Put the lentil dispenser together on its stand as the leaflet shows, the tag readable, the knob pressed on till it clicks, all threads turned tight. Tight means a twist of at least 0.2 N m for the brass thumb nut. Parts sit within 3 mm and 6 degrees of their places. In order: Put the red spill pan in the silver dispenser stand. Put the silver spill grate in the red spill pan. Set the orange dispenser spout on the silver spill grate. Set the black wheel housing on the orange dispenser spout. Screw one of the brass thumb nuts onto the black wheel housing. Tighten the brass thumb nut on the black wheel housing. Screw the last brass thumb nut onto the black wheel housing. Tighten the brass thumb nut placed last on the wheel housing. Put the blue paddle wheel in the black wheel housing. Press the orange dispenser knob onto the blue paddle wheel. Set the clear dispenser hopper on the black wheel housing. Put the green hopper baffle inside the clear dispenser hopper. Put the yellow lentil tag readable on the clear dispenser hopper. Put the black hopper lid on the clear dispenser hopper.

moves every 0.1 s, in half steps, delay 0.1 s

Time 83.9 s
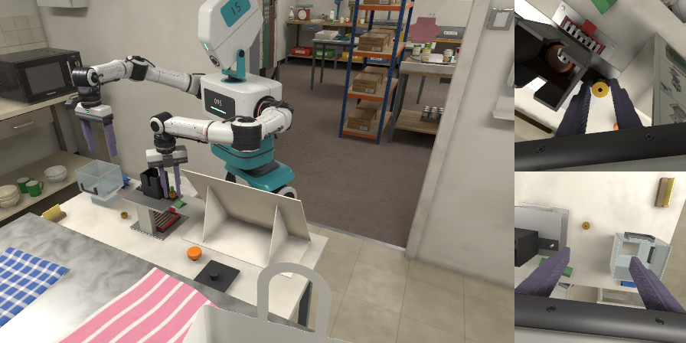C529 R362638530500600500410500545095e378580603 L425669507500600500586500551032e493597474

L500500500500388500500
L500500500500390500500e504484502
L500500500500390500500
L499500502500388500500
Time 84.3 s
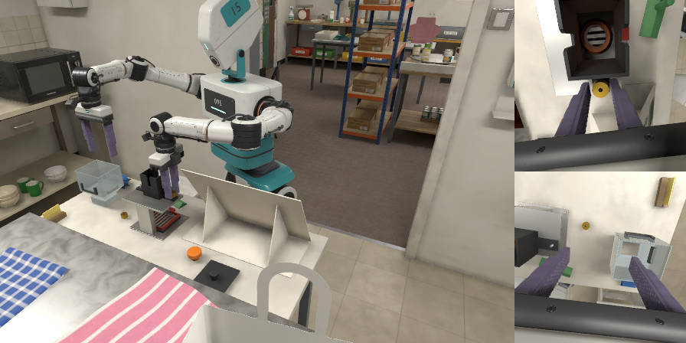C529 R362638531500600500410500545095e378580603 L426669507500600500519500598032e493595474

L500500500500388500500
L500500500500388500500
L500500500500388500500
L500500500500388500500e500482504
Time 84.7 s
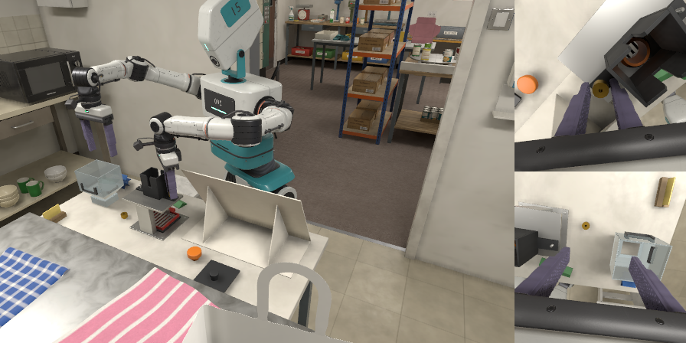C529 R362638530500600500410500545095e378580603 L425669507500600500439500579032e493593475

L500500500498388499500
L500500500498388499500
L500500500500388500500
L500500500500388500500
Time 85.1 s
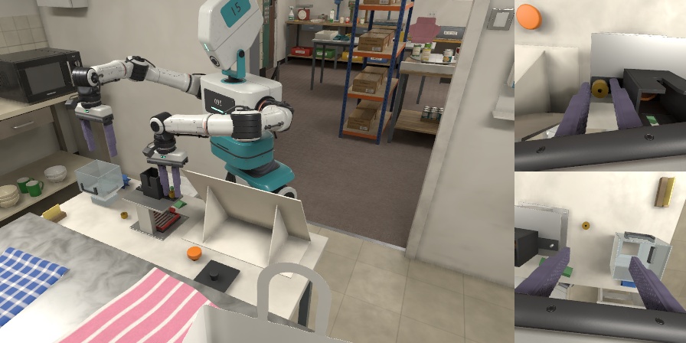C529 R362638531500600500410500545095e378580603 L425669507500600500400500506032e493590476

L500498500500396500486
L500498500500436500500
hold
hold
